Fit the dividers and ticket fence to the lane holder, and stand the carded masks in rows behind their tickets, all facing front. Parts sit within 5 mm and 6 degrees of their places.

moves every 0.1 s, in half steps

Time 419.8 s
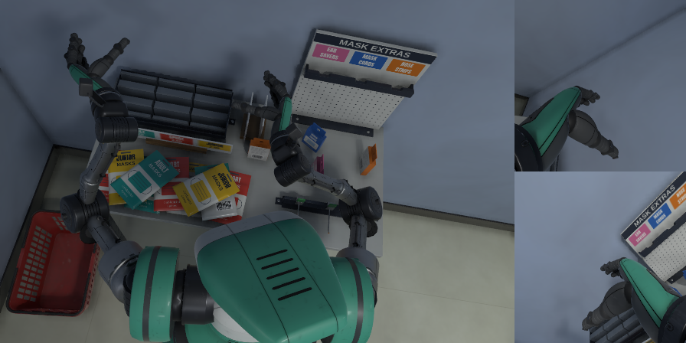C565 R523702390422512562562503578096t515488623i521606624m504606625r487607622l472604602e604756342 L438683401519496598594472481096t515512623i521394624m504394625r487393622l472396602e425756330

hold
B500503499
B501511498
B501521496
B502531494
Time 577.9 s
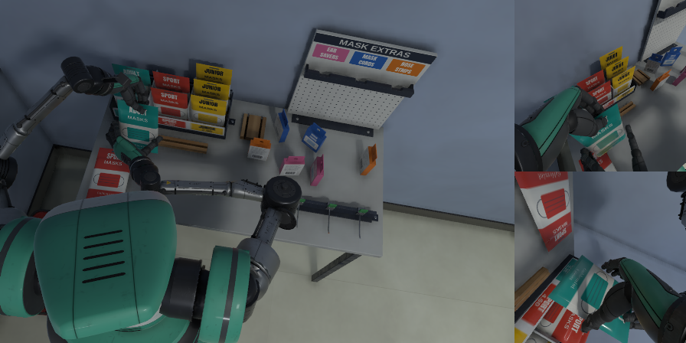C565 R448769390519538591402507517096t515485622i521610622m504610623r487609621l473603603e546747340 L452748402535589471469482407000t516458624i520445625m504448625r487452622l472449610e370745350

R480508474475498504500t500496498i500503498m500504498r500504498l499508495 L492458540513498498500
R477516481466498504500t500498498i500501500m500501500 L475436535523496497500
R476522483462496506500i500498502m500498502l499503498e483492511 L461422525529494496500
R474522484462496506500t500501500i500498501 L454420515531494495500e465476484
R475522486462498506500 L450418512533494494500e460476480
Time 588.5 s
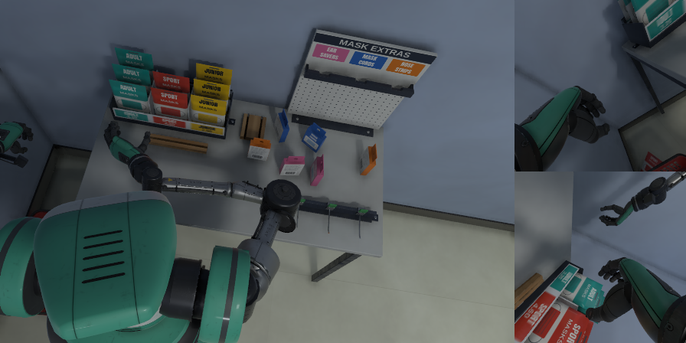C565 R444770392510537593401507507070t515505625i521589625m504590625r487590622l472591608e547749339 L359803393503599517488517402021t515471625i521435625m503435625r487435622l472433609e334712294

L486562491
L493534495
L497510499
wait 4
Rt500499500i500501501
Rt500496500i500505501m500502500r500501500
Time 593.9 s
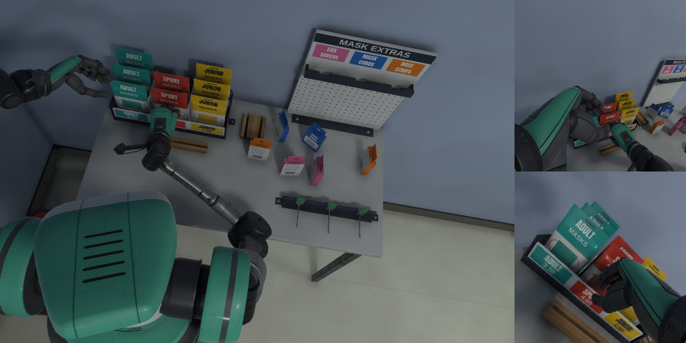C565 R461787415506588547496453588014t515532625i521562625m504561625r487562622l473564609e530777326 L433721399571570501488514402026t515474625i521433625m504433625r487432622l472430609e341731322

R503514519505508504500
R503520523507512505500
R501524524508512507500
R501526515
R500524504503502501500
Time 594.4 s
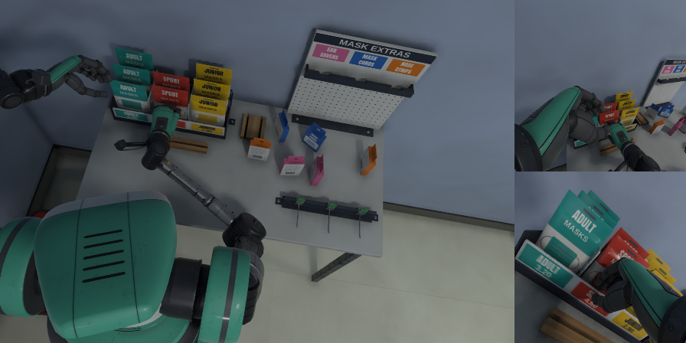C565 R462793421506586551505449586014t515532625i521562625m504560625r487562622l473564609e527779325 L433721399571570501488514402026t515474625i521433625m504433625r487432622l472430609e341731322

R500524500
R501522502t500503500i500497500m500498500r500496500l500497500
R502514504t500506500i500495500m500496500r500494500l500495500
R502506504i500495500m500496500r500494500l500495500
R502502504t500506500i500495500m500496501r500494500l500495500
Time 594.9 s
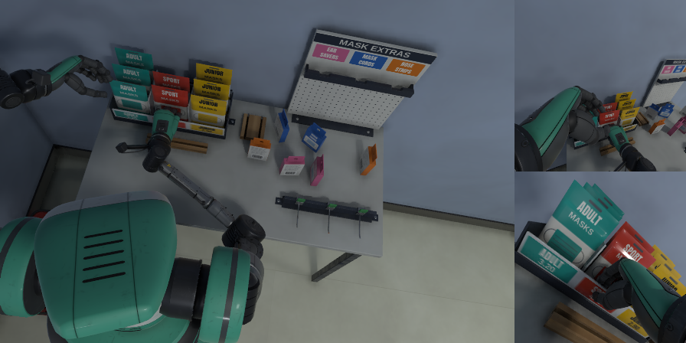C565 R462797421506586551505448585005t515537625i521557626m504556625r487556622l473559609e526780324 L433721399571570501488514402026t515474625i521433625m504433625r487432622l472430609e341731322

Ri500495500m500496500r500494500l500495500
R501500502t500500499i500494500m500495500r500498499l500501500
Rt500508498i500498499m500499499r501497499l500499500
Rt501516495i499495497m500499499
Rt502522492i499492496m500498498
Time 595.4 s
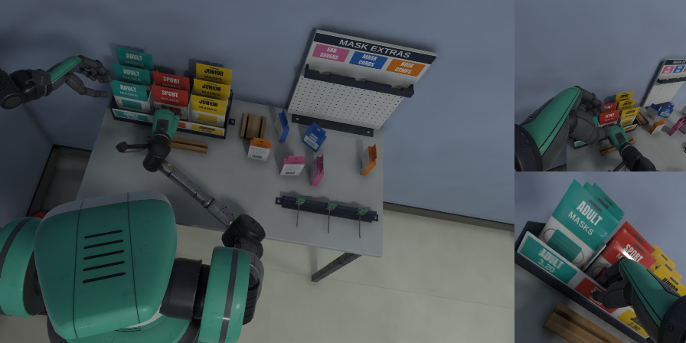C565 R462797421506586551505449586001t515538625i521555625m504554626r487554623l472558610e526779324 L433721399571570501488514402026t515474625i521433625m504433625r487432622l472430609e341731322

R500498500t502523491i499491496m500496497r500496498l501498499
R500488500t502523491i500490496m500495497l501497499
R500476500
R500470500r501496498e505490509
R500468496
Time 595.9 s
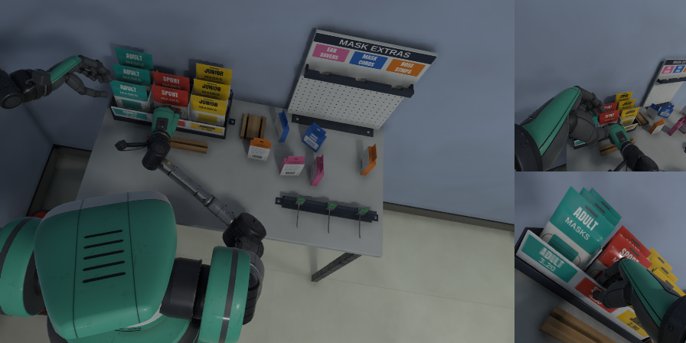C565 R462793421506586551505449586000t515539625i522554625m504554625r487554622l472557609e527779325 L433721399571570501488514402026t515474625i521433625m504433625r487432622l472430609e341731322

R499468485
R497470472
R499464462502502504500
R503454458502500508500i498489495r500499499
R512438458501500515500
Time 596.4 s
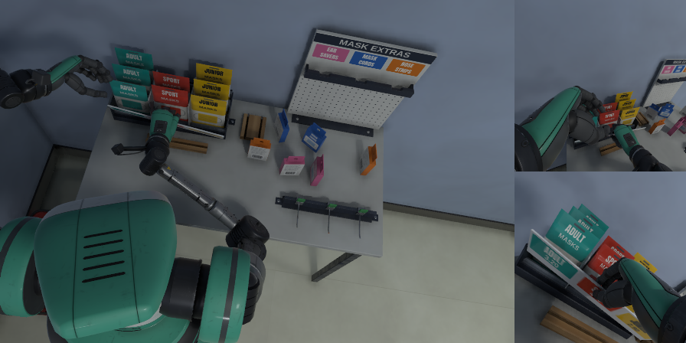C565 R462783412502586552507448585000t515540625i521555625m504553624r487552621l473555609e529779323 L433721399571570501488514402026t515474625i521433625m504433625r487432622l472430609e341731322

R520428460503500523500e528502488
R525430465504498529500e535502484
R527440470502496535500
R526454476500494536500
R524466481503492537500
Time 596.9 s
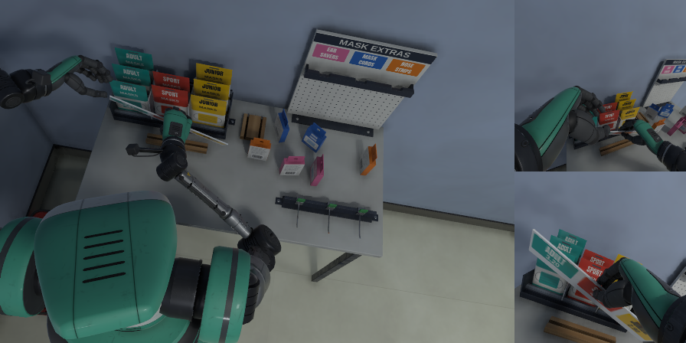C565 R467767404475581553519451585000t515540625i520555625m504553624r487552621l473555609e537781318 L433721399571570501488514402026t515474625i521433625m504433625r487432622l472430609e341731322

R522472482503492537500
R522474482501492538500t502521491r500500501
R523474484501490538500
R523476484503490537500
R520478485502492530500r500498499e528502467
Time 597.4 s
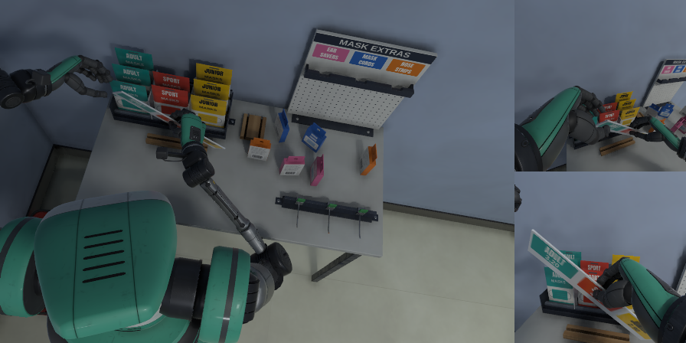C565 R472760399445566551528458586000t515540624i520555625m504553624r487553622l473555609e546784306 L433721399571570501488514402026t515474625i521433625m504433625r487432622l472430609e341731322

R514482488501496524500e522500477
R509490495500498513500e511500486
Re502502495
hold
hold
